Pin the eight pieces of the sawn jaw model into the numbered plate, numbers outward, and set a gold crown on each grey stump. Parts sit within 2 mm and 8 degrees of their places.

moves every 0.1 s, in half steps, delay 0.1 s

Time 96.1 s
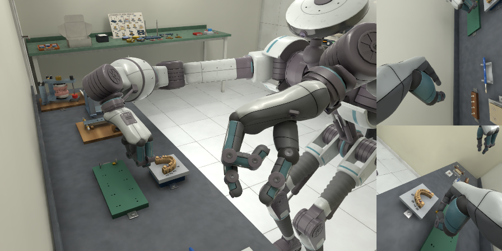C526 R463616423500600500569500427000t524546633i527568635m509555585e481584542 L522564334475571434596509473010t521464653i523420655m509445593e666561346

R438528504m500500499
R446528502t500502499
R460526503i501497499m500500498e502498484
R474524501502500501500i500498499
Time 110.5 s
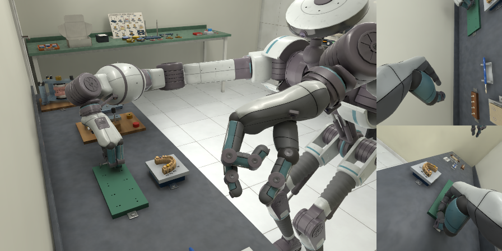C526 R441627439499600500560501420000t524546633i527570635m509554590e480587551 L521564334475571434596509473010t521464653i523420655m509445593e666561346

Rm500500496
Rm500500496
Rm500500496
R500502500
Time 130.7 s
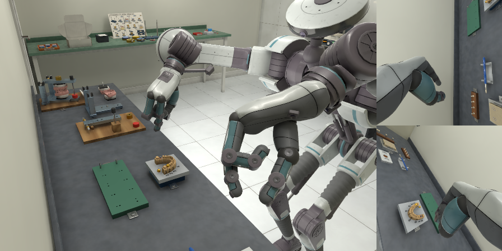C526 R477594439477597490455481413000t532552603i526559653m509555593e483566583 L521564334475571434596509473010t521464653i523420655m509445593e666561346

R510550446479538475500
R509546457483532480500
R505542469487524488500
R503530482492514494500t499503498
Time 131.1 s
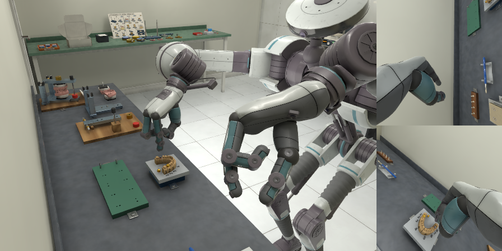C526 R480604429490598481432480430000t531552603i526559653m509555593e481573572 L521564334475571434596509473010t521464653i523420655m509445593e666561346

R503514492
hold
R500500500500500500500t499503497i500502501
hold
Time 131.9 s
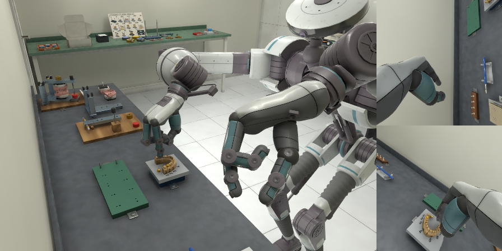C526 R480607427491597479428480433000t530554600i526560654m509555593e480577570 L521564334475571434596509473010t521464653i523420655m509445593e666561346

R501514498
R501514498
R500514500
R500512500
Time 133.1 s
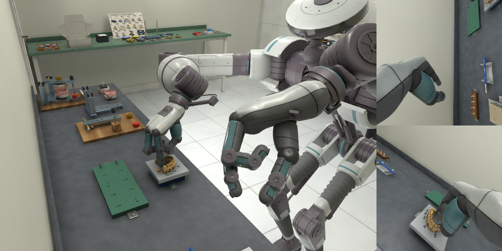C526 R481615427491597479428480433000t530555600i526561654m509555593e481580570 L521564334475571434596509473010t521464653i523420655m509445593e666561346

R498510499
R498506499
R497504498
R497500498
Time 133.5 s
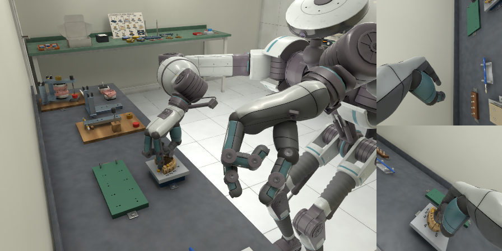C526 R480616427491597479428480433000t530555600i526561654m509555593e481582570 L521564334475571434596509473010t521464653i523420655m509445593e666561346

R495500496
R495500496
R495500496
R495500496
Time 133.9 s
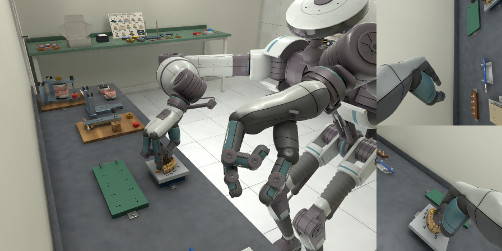C526 R479617426491597479428480433000t530555600i526561654m509555593e481582570 L521564334475571434596509473010t521464653i523420655m509445593e666561346

R495500496
R497500498
R497500498
R496500495
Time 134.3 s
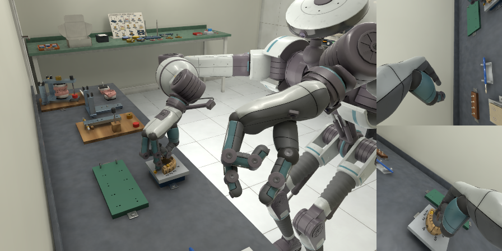C526 R479616425491597479428480433000t530555600i526561654m509555593e481582569 L521564334475571434596509473010t521464653i523420655m509445593e666561346

R495500494
R496500495
hold
hold
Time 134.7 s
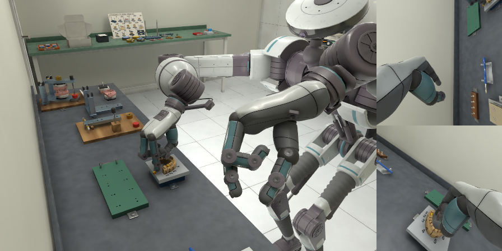C526 R478616424492597479428480433000t530555600i526561654m509555593e480582568 L521564334475571434596509473010t521464653i523420655m509445593e666561346

hold
hold
hold
R502498501
R500496503
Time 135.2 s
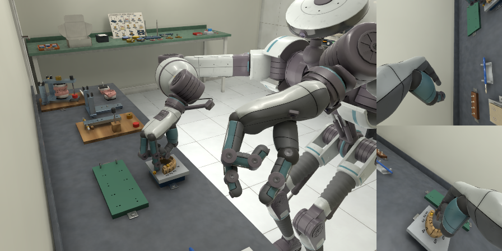C526 R478616424491597479428480433000t530555600i526561654m509555593e480582568 L521564334475571434596509473010t521464653i523420655m509445593e666561346

R500486503e500486507
R500478503
R500466503
R499462504
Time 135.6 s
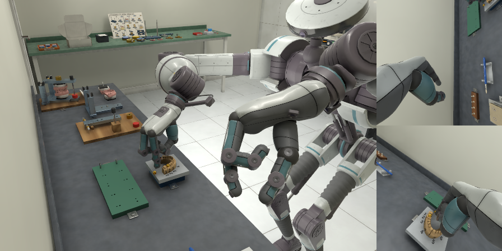C526 R478613425491597479428479433000t530555600i526561654m509555593e480580569 L521564334475571434596509473010t521464653i523420655m509445593e666561346

R489458504
R482462504
R479472505
R480482503
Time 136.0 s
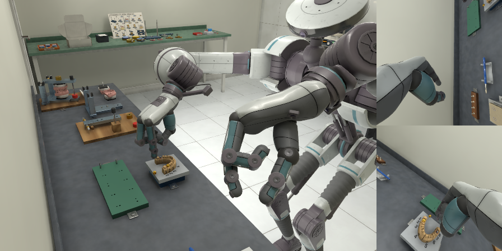C526 R476605426491597479428479433000t530555600i526561654m509555593e480577569 L521564334475571434596509473010t521464653i523420655m509445593e666561346

R486492502
hold
hold
hold
R500504497498500503500e500498500
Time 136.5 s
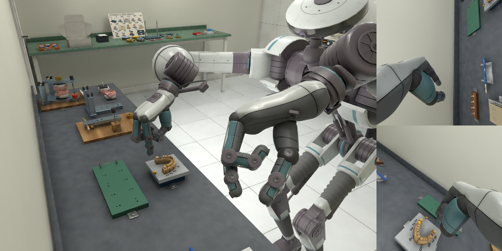C526 R473604426491597479428480433000t530555600i526561654m509555593e480576570 L521564334475571434596509473010t521464653i523420655m509445593e666561346

R499510494494502505500e500504503
R497518490490504510500
R497524488486506515500
R495530486485506516500
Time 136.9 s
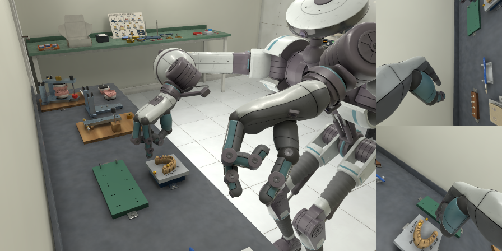C526 R473606425486596475428473436000t530555600i526561654m509555593e480577570 L522564334475571434596509473010t521464653i523420655m509445593e666561346

R498532486485506516500
R496532489488506513500
R499530492492504511500
R498518496
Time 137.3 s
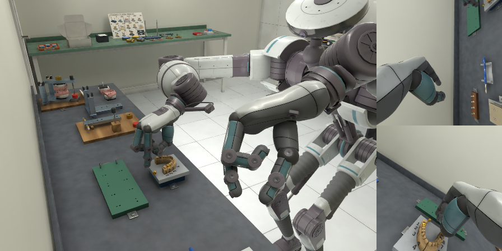C526 R472612422476591467429460442000t530555600i526561654m509555593e481585570 L521564334475571434596509473010t521464653i523420655m509445593e666561346

hold
hold
hold
R502508501e500498500
R502514501e500502507
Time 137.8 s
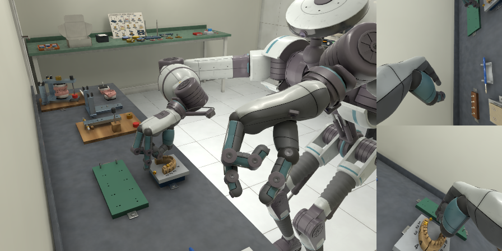C526 R472614422474590466430458442000t530555600i526561654m509555593e481587570 L521564334475571434596509473010t521464653i523420655m509445593e666561346

R502516501e500504503
R500510500
R500506500
R500504500
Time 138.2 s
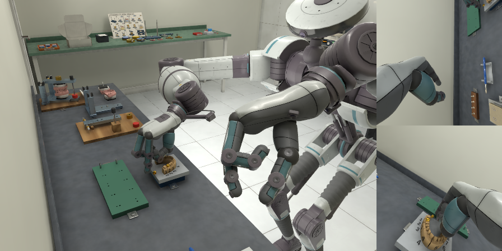C526 R472616422474590466430458442000t530555600i526561654m509555593e481588570 L521564334475571434596509473010t521464653i523420655m509445593e666561346

R504502501
R510500500
R511498498
R510498500
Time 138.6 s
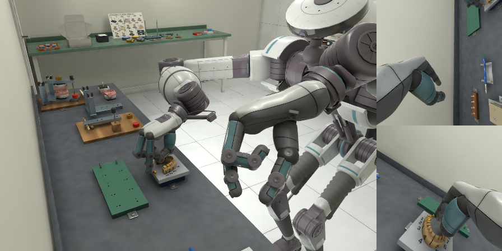C526 R473616422474590466430458443000t530555600i526561654m509555593e481588570 L521564334475571434596509473010t521464653i523420655m509445593e666561346

R507498500
R507498500
R508496499
R508496499
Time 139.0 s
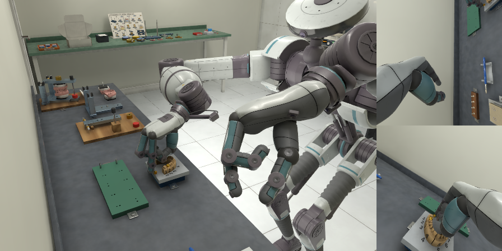C526 R474616422474590466430458442000t530555600i526561654m509555593e481588570 L521564334475571434596509473010t521464653i523420655m509445593e666561346

R507498500
R506500502
R506500502
R506498499
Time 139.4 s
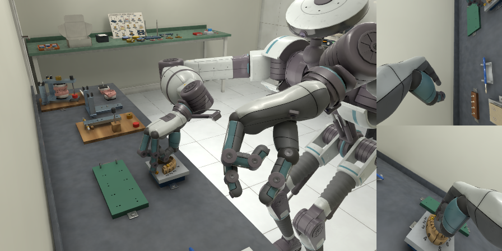C526 R476616422474590466430458442000t530555600i526561654m509555593e481588569 L521564334475571434596509473010t521464653i523420655m509445593e666561346

R504492498
R503486500500498500500
R499476502504494498500
R496470502509488494500e498462506
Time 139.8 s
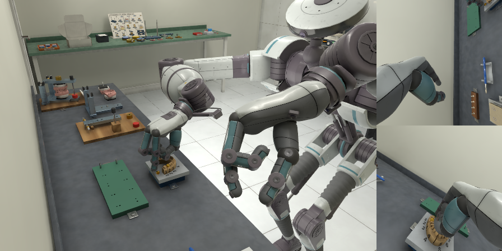C526 R477614422474590466430458442000t530555600i526561654m509555593e481587569 L521564334475571434596509473010t521464653i523420655m509445593e666561346

R492466501519480491500e497444508
R490470500526472489500
R490472500531464485500
R490476500534460485500
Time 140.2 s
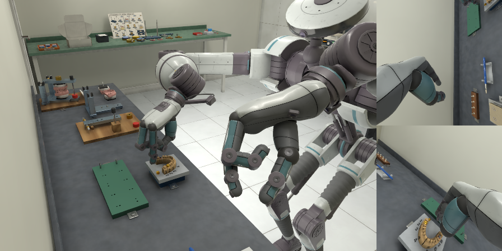C526 R476608422484596476438472427000t530555600i526561654m509555593e480578570 L522564334475571434596509473010t521464653i523420655m509445593e666561346

R489478502532462487500
R490484500530466487500
R493488500523474489500
R496494499516482492500
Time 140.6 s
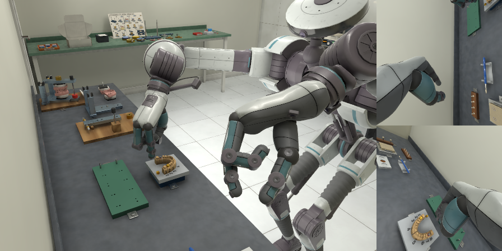C526 R474605423497600496458495409000t530555600i526561654m509555593e480569565 L521564334475571434596509473010t521464653i523420655m509445593e666561346

R497498500508490496500e500488493
hold
hold
hold
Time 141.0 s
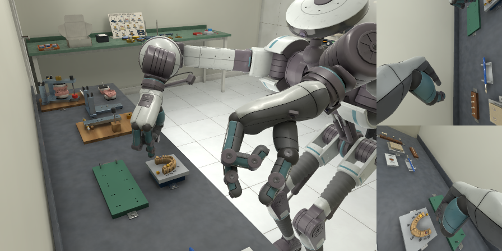C526 R474604424499600500464500407000t530555600i526561654m509555593e480567562 L521564334475571434596509473010t521464653i523420655m509445593e666561346

R500500500
Rt500501503i499502501
Rt499498522i497519504
Rt496477547i496544504
Rt493449549i496557499
Rt493437528i499543497
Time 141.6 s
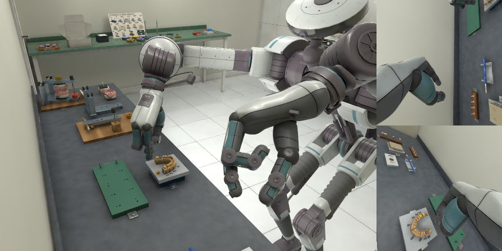C526 R474604424499600501463500407000t528551624i523580658m509555593e480567562 L521564334475571434596509473010t521464653i523420655m509445593e666561346

Rt496457507i500531494
Rt499479498
Rt500491498
hold
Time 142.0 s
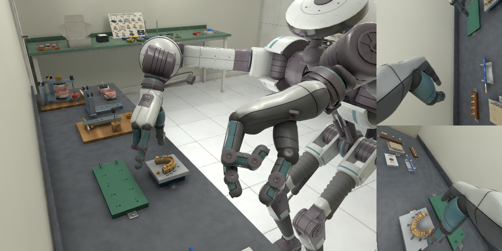C526 R474604424499600501463500407079t522491653i522627654m509555593e480567562 L521564334475571434596509473010t521464653i523420655m509445593e666561346

hold
Rt500508501i500496501
R501500498500498497500t500512501i500493502
R501500498501494496500t500513501i500491502
R501500498499490494500t500511500i500490501
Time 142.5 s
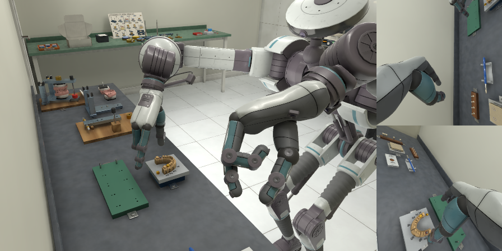C526 R474604423501600501465501406070t522498653i522623655m509555593e480567562 L522564334475571434596509473010t521464653i523420655m509445593e666561346

R501500498500488493500t499511500i499489500
R500500497500486490500t499511500i499490500
R501502496500484490500t500510496i500491500
R501504496500482490500t501510489i500490496
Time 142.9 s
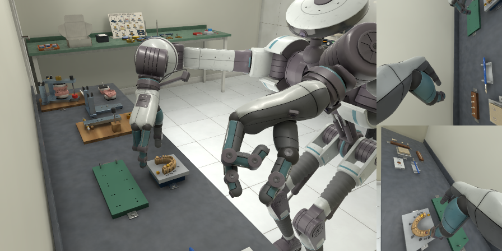C526 R474604423506600501473502404052t521510653i521610655m509555593e480569561 L522564334475571434596509473010t521464653i523420655m509445593e666561346

R501502496501480488500t502510484i501490492
R501502496501478486500t502507486i502491487
R501504496501476486500t502506490i503492485
R502506494501476486500t501507495i503492488
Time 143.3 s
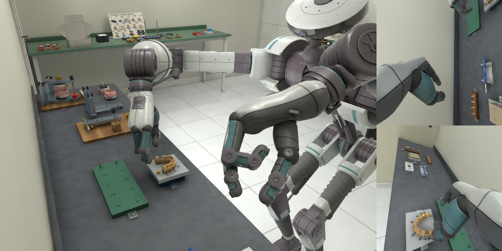C526 R475604422514599503487505401033t524522637i523596644m509555593e480572559 L522564334475571434596509473010t521464653i523420655m509445593e666561346

R502504494501476486500t500509498i502491494
R502504494501476486500t499509499i501491498e501516468
R502506494502474484500t500506500i501490500
R502506494502474484500i500495500
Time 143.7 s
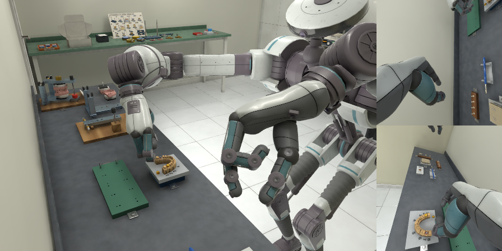C526 R476605421523597507505505400017t524532633i525585635m509555593e480576553 L521564334475571434596509473010t521464653i523420655m509445593e666561346

R502510494502476484500t500504500i500495500
R500510493501476486500t500498500i500499500
R502510491501476486500t500498499i500497499m500500498
R502512494502478487500t500499500i500498500m499500500
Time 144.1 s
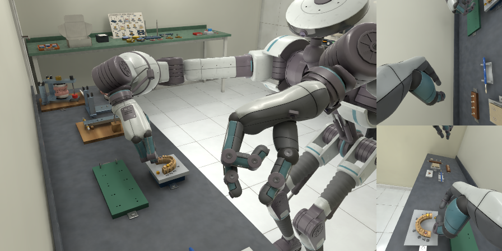C526 R477607420532594513526504403013t524534633i526579635m509555592e481581543 L521564334475571434596509473010t521464653i523420655m509445593e666561346

R504512495501480488500t500504500m500500501e504506461
R502512494501482488500m500500501
R502512494500482490500t500505500
R501516496502484491500t500501499i500498499m500500499
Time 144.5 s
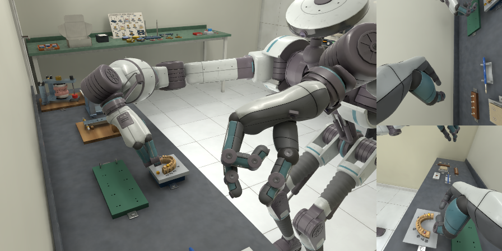C526 R477609419538591517537502407009t524537633i526578635m509554593e482583537 L521564334475571434596509473010t521464653i523420655m509445593e666561346

R502516497500486493500t500499500i500499500m500500501
R501518498502490494500i500500501m500500501
R501518498501492496500t500502500i500499500m500500499
R500518500t500501500i500501500m500500499
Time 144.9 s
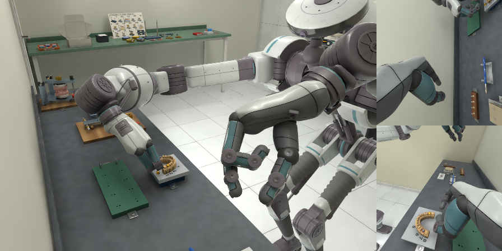C526 R478612419540589521545501411008t524537633i526577635m509554593e483585531 L521564334475571434596509473010t521464653i523420655m509445593e666561346

R501512498501498498500t500502500
Ri500501500m500500501
hold
R500500500
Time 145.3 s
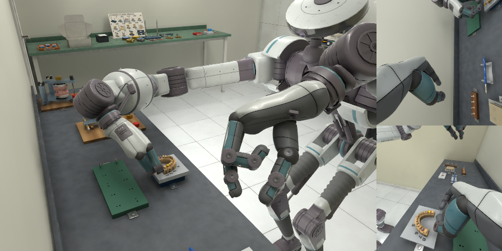C526 R478614419541588522547501412007t524539633i526578635m509554593e483587530 L521564334475571434596509473010t521464653i523420655m509445593e666561346

hold
R502508501
R503520502
R505528504
R505528504
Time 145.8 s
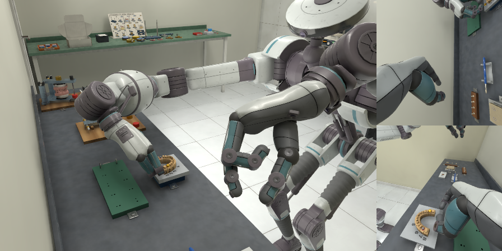C526 R478617419541588522547501412007t524539633i526578635m509554593e483588530 L522564334475571434596509473010t521464653i523420655m509445593e666561346

R504524501e500508510
R502518501
R500510500
R500506500
